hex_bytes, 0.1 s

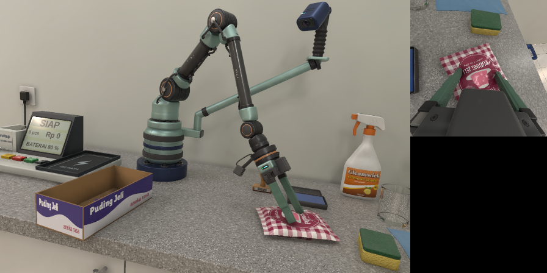R 242 293 643, 47 78 -41, -51 -13 -85, 80. Camera 326, 2 19 98, 100 -8 0

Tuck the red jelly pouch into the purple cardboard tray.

7F680380780080080000F
